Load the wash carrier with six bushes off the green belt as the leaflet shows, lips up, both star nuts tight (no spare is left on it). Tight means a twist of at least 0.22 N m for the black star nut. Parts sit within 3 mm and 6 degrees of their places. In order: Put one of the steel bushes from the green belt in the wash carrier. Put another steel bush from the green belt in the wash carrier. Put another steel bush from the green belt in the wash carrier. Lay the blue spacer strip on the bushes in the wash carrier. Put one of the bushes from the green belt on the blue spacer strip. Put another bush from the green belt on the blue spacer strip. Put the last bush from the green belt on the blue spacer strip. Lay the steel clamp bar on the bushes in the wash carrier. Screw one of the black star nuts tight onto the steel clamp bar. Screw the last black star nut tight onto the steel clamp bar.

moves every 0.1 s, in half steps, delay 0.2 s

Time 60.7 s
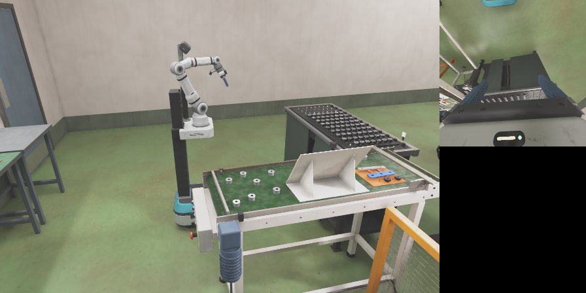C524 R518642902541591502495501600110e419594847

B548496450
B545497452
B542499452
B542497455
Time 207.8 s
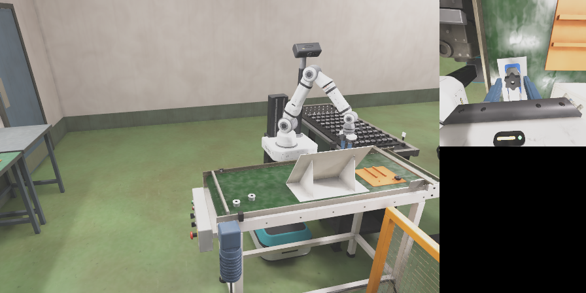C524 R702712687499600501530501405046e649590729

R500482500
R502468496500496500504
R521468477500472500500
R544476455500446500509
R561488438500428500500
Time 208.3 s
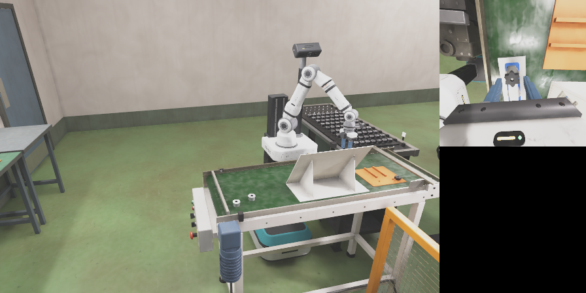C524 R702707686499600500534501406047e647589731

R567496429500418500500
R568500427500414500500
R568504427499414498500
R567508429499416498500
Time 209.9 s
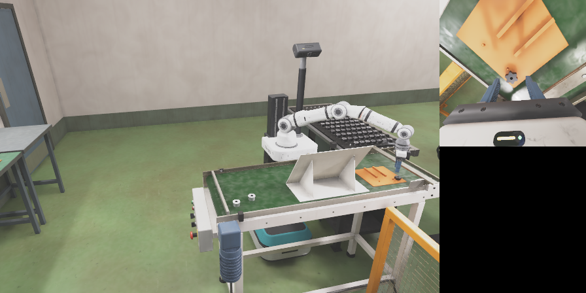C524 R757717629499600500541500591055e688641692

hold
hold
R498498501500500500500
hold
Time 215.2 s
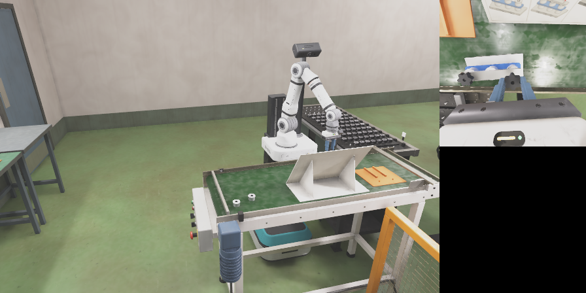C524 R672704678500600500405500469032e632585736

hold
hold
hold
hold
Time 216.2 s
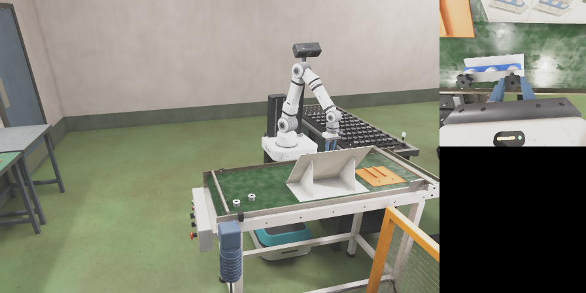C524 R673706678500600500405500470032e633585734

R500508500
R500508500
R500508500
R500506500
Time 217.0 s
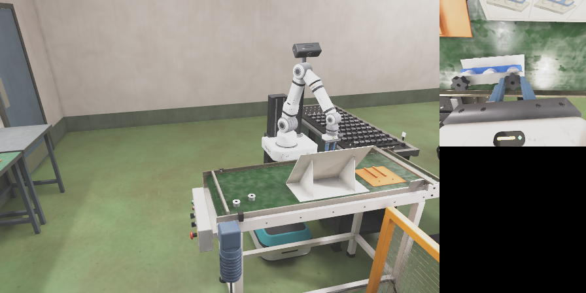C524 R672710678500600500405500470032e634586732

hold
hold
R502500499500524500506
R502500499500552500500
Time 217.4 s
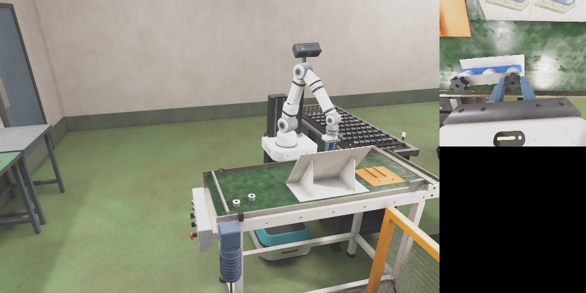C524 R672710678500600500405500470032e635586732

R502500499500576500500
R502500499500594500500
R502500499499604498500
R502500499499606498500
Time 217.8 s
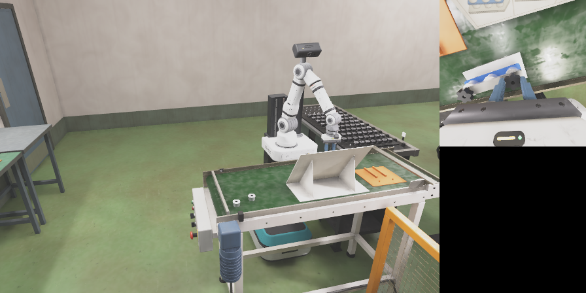C524 R672710678499600500400499503033e635586732

R502500499499606498500
R502500499499604498500
R502500499499604498500
R502500499499604498500
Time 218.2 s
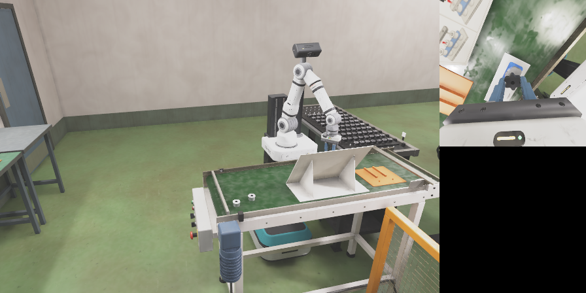C524 R672710678499600500432500573033e635586732

R502500499499604498500
R502500499499606498500
R502500499498606497500
R502500499498604497500
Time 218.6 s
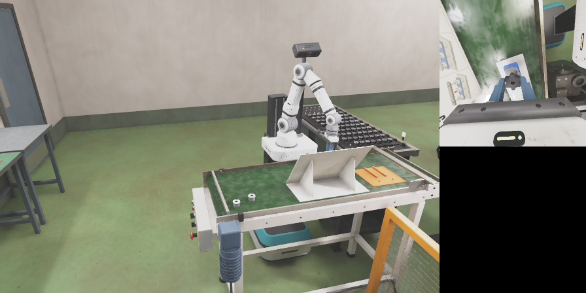C524 R672710678499600500503500600033e635586732

R502500499499604498500
R502500499499604498500
R502500499499604498500
R502500499499604498500
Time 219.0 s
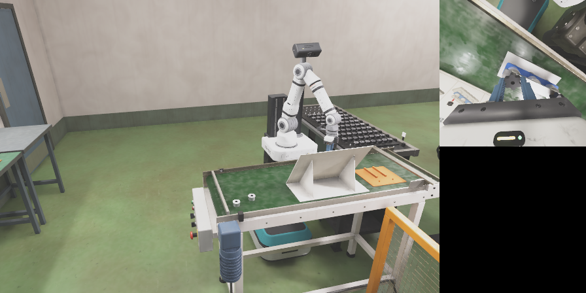C524 R672710678499600500573501568033e635586732

R502500499499604498500
R502500499499604498500
R502500499499604498500
R502500499499604498500
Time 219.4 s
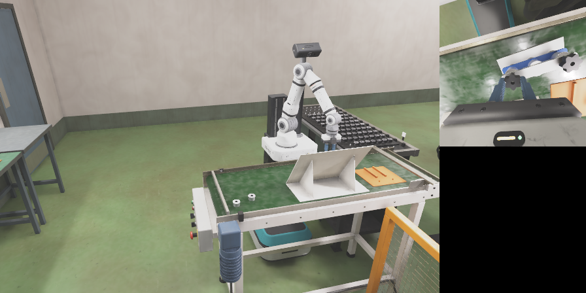C524 R672710678499600500600501496033e635586732

R502500499499604498500
R502500499499604498500
R502500499499604498500
R502500499499604498500
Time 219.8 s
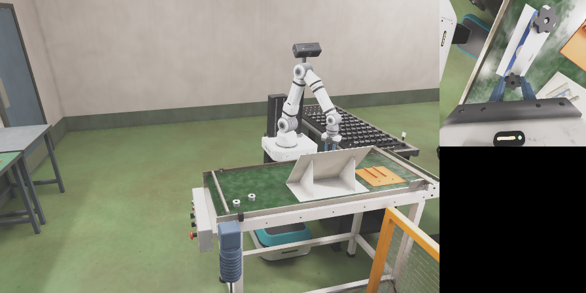C524 R672710678499600500568501427033e635586732

R502500499497604500500
R502500499497604500500
R502500499497604500500
R502500499497598500500
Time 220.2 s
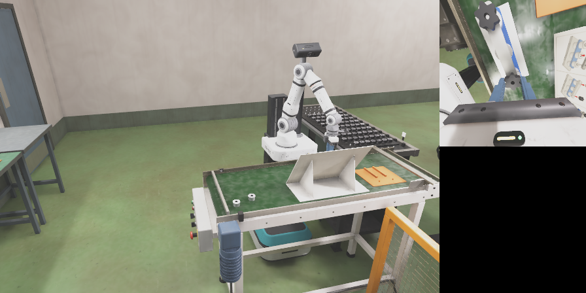C524 R672710678499600501496501400033e635586731

R502500499497560500500
R502500499499522498500
hold
hold
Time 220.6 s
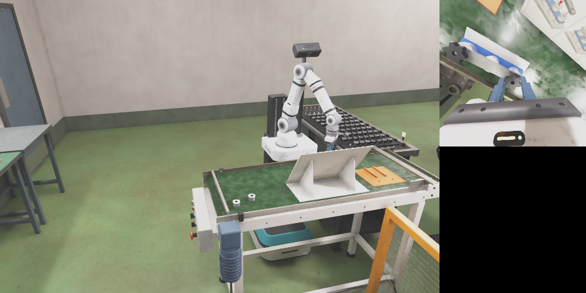C524 R672711678499600501436500423033e635586731

R500500500497474500515
R500500500497446500512
R500500500500418500500
R500500500501400502500
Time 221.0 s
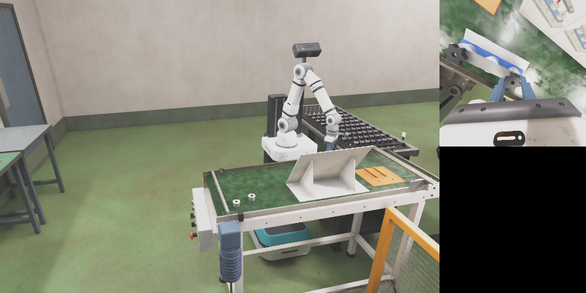C524 R672711678499600500440500420034e635586732

R500500500501392502500
R498500501500390500500
R498500501500390500500
R500500500500390500500
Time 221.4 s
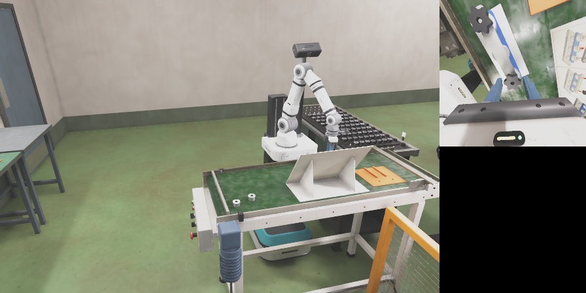C524 R673711678499600500506500400045e635586732

R500500500500388500500
R500500500498390501500
R500500500500390503500
R500500500501390502500
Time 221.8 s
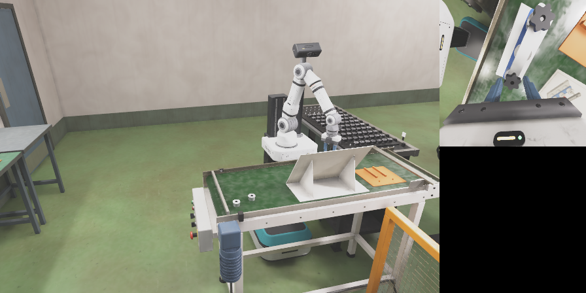C524 R672711678500600500578500438045e635586732

R500500500501390502500
R500498500500390500500
R501498502500388500500
R500500500500390500500
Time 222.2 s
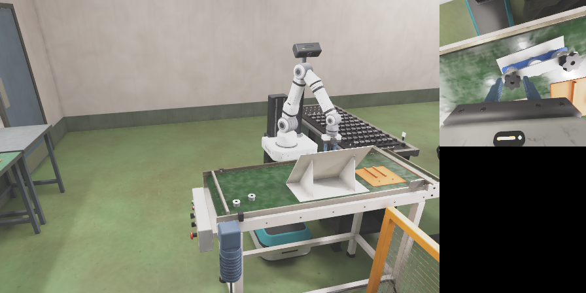C524 R672711678499600500599501516045e635586732

R500500500498390501500
R500500500500390503500
R500500500501390502500
R500500500500390500500
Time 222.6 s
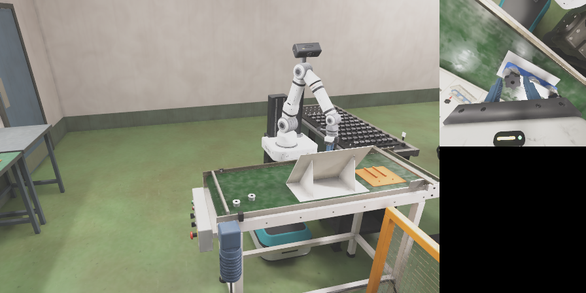C524 R672711678500600499554500584045e635586732

R498500501500390500500
R498500501498390501500
R500500500498390501500
R500500500501388502500
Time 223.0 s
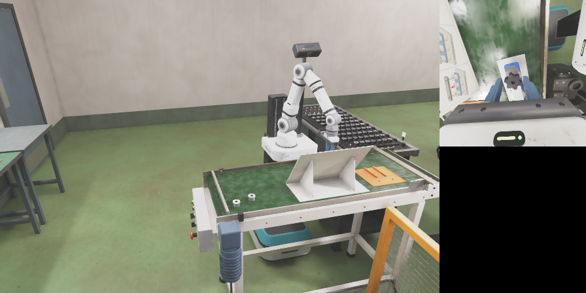C524 R672711678500600500474500597045e635586732

R500498500501388502500
R500500500500402500485
R500500500500462500500
R500500500500528500500
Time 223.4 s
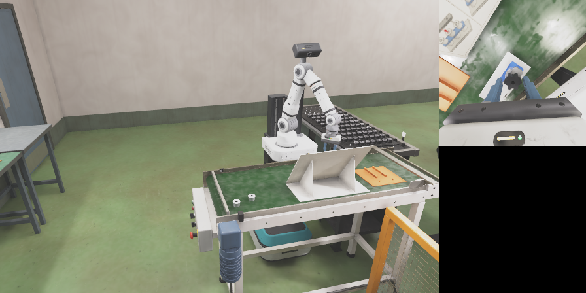C524 R672711678499600500411499545045e635586732

R502500499499574498500
R502500499499600498500
R502500499499610498500
R502500499499610498495
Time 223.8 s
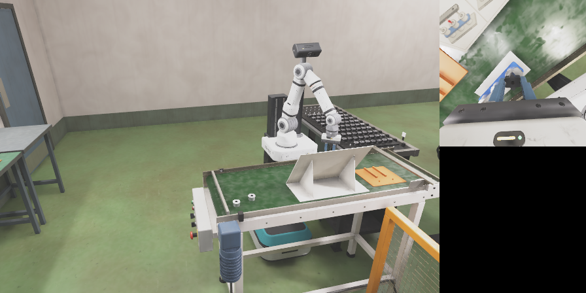C524 R672711678500600500414500551033e635586732

R502500499499610498500
R502500499499610498500
R502500499499610498500
R502500499499612498500
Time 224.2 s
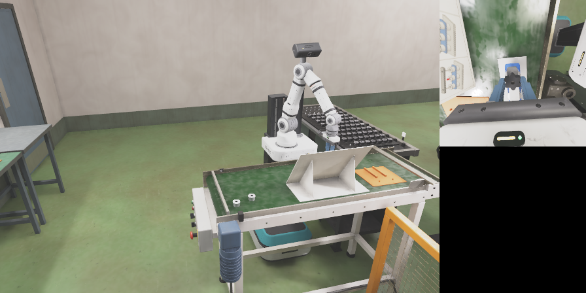C524 R672711678499600500480500598033e635586732

R502500499499612498500
R502500499499610498500
R502500499498610497500
R502500499498610497500
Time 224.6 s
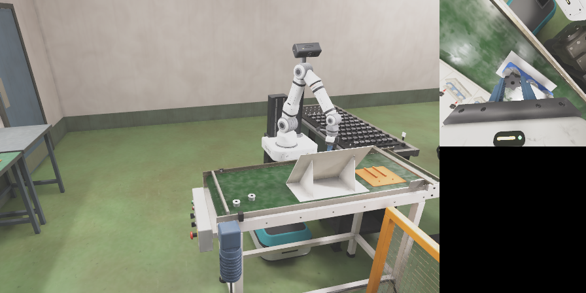C524 R672711678499600500559500580033e635586731

R502500499499610498500
R502500499499610498500
R502500499499610498500
R502500499499612498500
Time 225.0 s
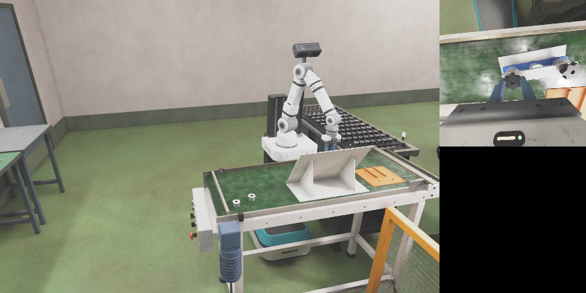C524 R672711678499600500599501510033e635586731

R502500499499612498500
R502500499499610498500
R502500499499610498500
R502500499499610498500
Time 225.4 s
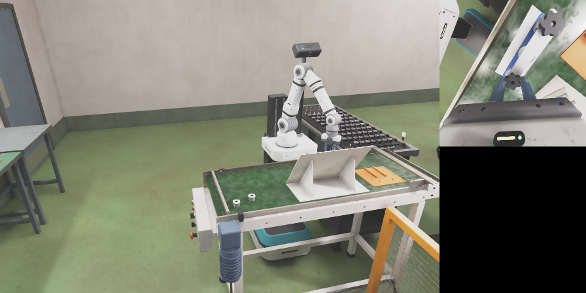C524 R672711678499600500574501433033e635586731

R502500499499610498500
R502500499499610498500
R502500499497612500500
R502500499497604500500
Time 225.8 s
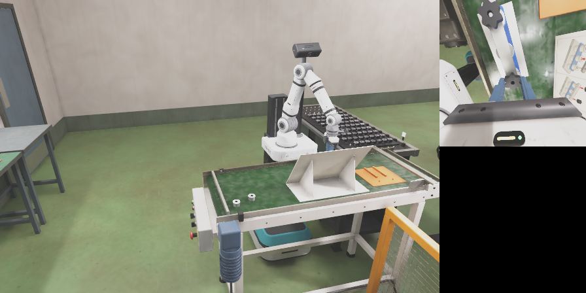C524 R672711678499600501500501400033e635586731

R502500499497564500500
R502500499497522500500
hold
hold
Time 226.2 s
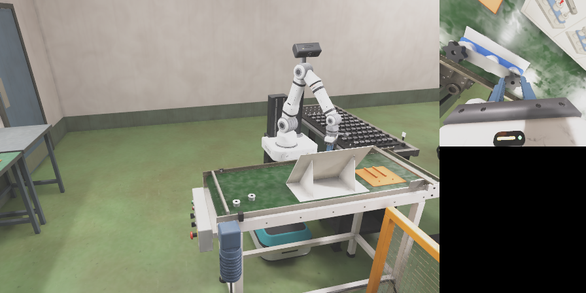C524 R672711678499600501437500423033e635586731

R502498499499476498515
R502498499499446498512
R502500499498418501500
R500500500498400501500
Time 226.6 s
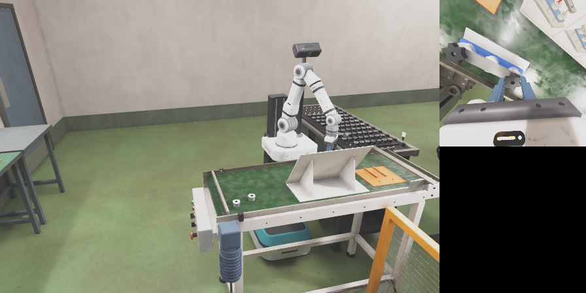C524 R672711678499600501440500420033e635586731

R500500500500392500500
R498500501500390500500
R498500501500390500500
R500500500500390500500
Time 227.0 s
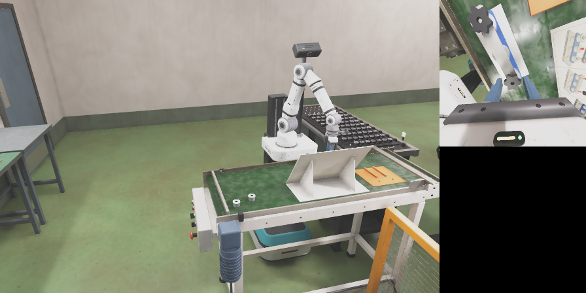C524 R673711678499600500506500400045e635586731

R500500500500388503500
R500500500500388503500
R500498500500390500500
R500498500500390500500
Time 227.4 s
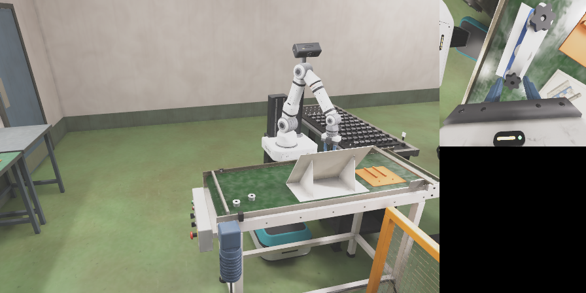C524 R672711678499600499579500438045e635586732

R500500500501390502500
R500500500501390502500
R500500500500390500500
R498500501500390500500
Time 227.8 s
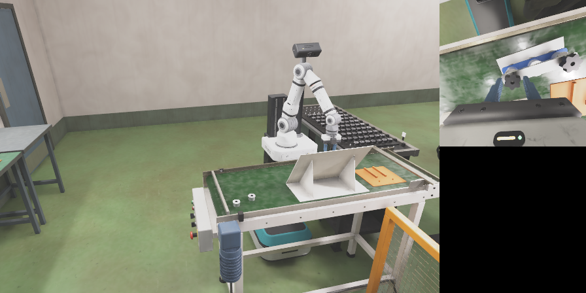C524 R672711678500600500599500517045e635586732

R500500500498390501500
R500500500498390501500
R500500500501390502500
R500500500501390502500
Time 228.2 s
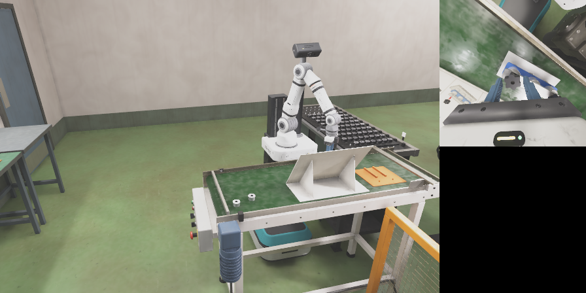C524 R672711678500600500554500584045e635586732

R500500500500390500500
R500500500498390501500
R500498500498390501500
R500498500500388500500
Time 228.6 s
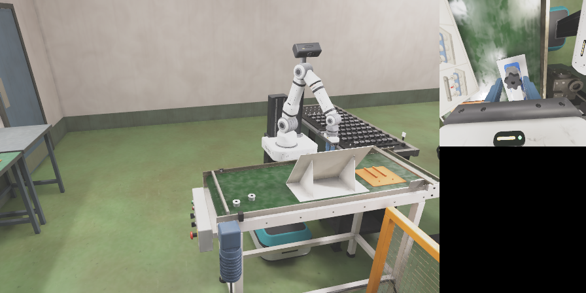C524 R672711678500600500474500596045e635586731

R500500500500388500500
R500500500500402500485
R500500500500462500500
R500500500500528500500
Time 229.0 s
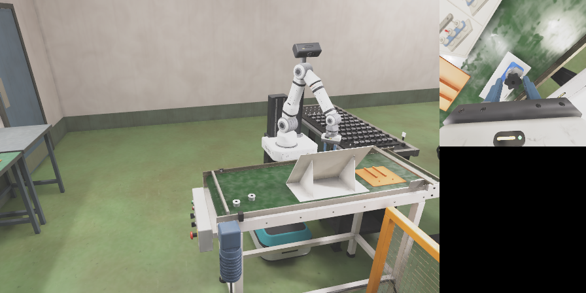C524 R672711678500600500410500545045e635586732

R498500501500574500500
R502500499500600500500
R502500499500610500500
R502500499499610498492
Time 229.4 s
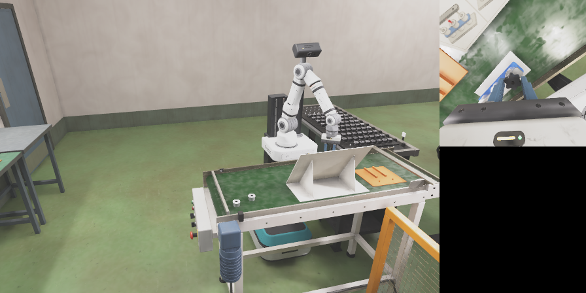C524 R672711678500600500414500551035e635586731

R502500499499610498500
R502500499499610498500
R502500499499610498500
R502500499499612498500
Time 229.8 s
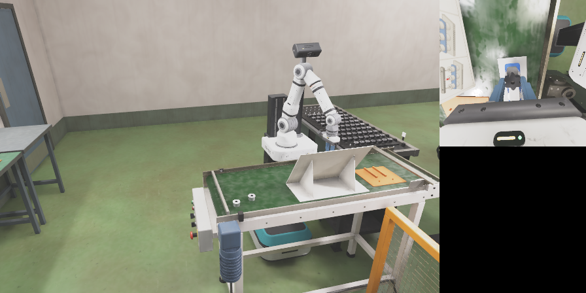C524 R672711678500600500479500598033e635586731

R500500500499612498505
R500500500499610498500
R500500500499610498500
R500500500499610498500
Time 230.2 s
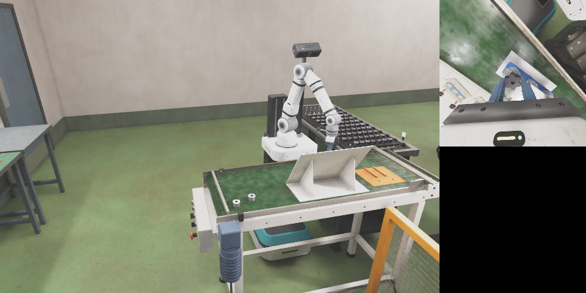C524 R672711678499600500559500581033e635586731

R500500500499610498500
R500500500499610498500
R500500500499612498500
R500500500499612498500
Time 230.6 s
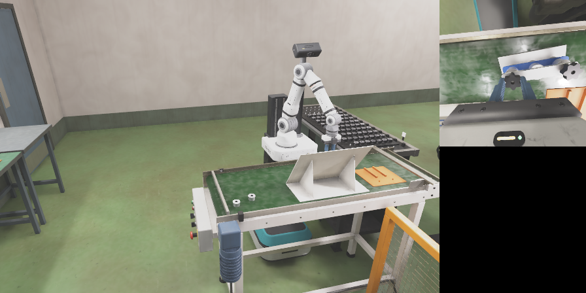C524 R672711678499600500599501511033e635586731

R502500499499610498500
R502500499499610498500
R502500499499610498500
R502500499499610498500
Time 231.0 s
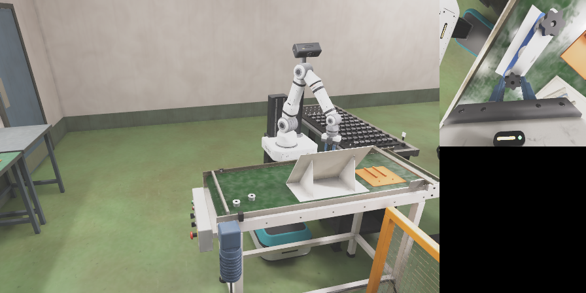C524 R672711678499600500574501433033e635586731

R502500499497612500500
R502500499497612500500
R502500499497610500500
R502500499497602500500
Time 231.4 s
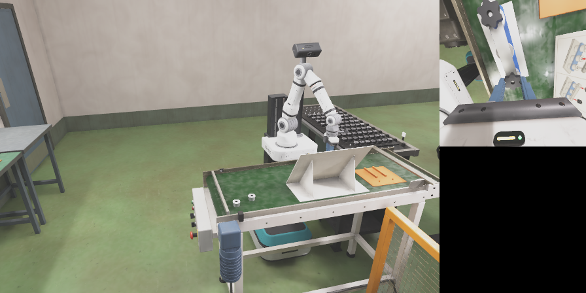C524 R672711678499600501500501400033e635586731

R502500499497564500500
R502500499497524500500
hold
hold
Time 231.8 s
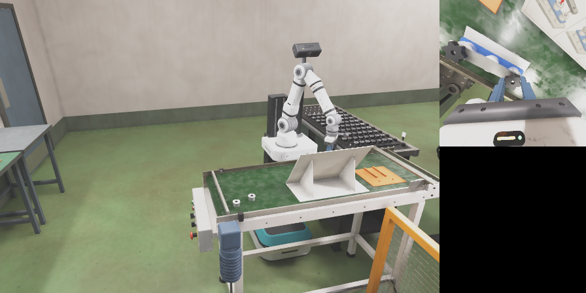C524 R672711678499600501436500423033e635586731

R502500499497474500515
R502500499497446500512
R502500499498418501500
R500500500498398501500
